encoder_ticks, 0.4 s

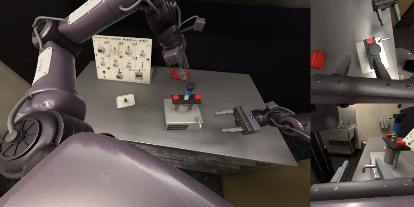R joints 92 44 -121 83 -9 83 -132, 444 -80 181, -57 81 -15, 81 58 6, 64. L joints 102 55 -72 111 -83 17 76, 490 134 322, 25 -43 -87, -95 -27 -14, 54. Torso joints 762. Base. Camera 120 39 604, 50 32 -81, 53 -85 0
3091,2544,675,2992,1942,2998,549,64,3214,2677,1228,3312,1100,2245,2915,54,762,0,0,2048

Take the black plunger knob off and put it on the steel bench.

3006,2542,752,2939,1938,3056,592,64,3374,2565,1053,3260,1097,2302,2701,54,763,0,0,2048
